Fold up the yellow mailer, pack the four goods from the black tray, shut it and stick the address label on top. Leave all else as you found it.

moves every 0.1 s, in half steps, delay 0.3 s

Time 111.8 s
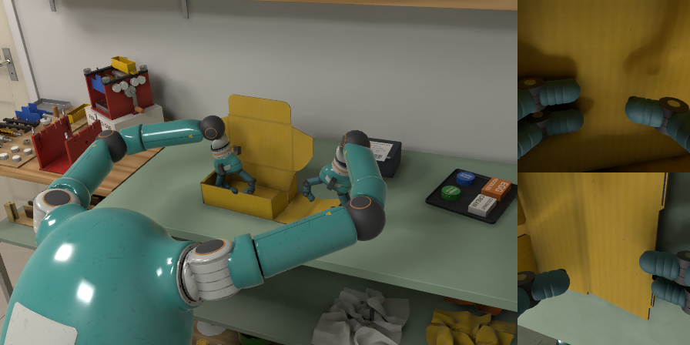C530 R529726594460589522578546458053t500468630i512531631m488543632e544680508 L472736630526596498586475455029t500524629i512476631m488478629e382688629

Ri500501500m500483499
Rm500489501 Li500502500
Rm500497504 Lm500486510
Rm500504507
Rm500510509
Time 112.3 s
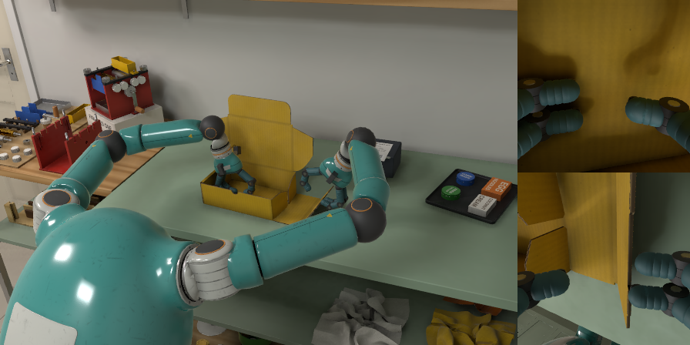C530 R526722596453584526574554460040t500467629i512530630m488519623e544680508 L472736630527596498586475455029t500524629i512476631m488478630e382688629

R497508505500500502500m500514510 Lm500485509
Rm500516509 Lm500484509
Rm500519510
Rm500520510
Rm500519510 Lm500484509
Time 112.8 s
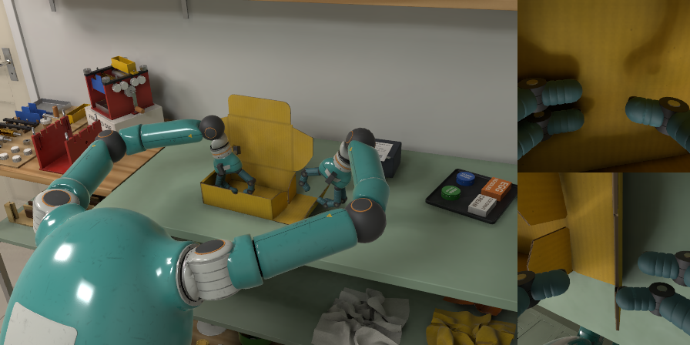C530 R526722596452584526574555460040t500467630i512531630m488518625e544680508 L471736630527596498586475455028t500524629i512477631m488479630e382688629

Rm500517509
Rm500514508 Lm500484509
Rm500507507 L500532500
Rm500497505 Lm500484509
Rm500487502
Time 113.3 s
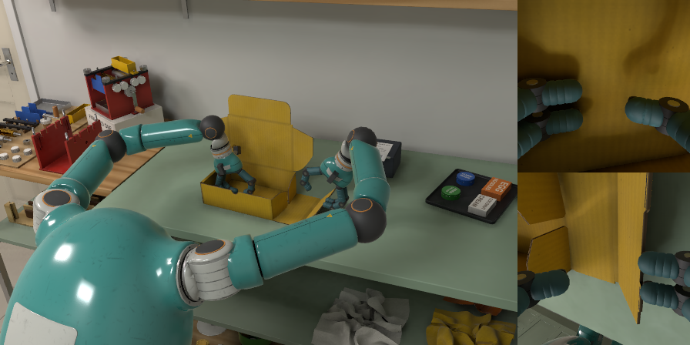C530 R527721595453584526574554460051t500467630i512531630m488540631e544680508 L472736630527596498586475455029t500524629i512477631m488478630e382688629

Rm500481501
Rm500475498
R495504507500500502500t500500501m500472498
R506502499497500496500m500469495
R516506496495500491500m500471494 Lm500484509
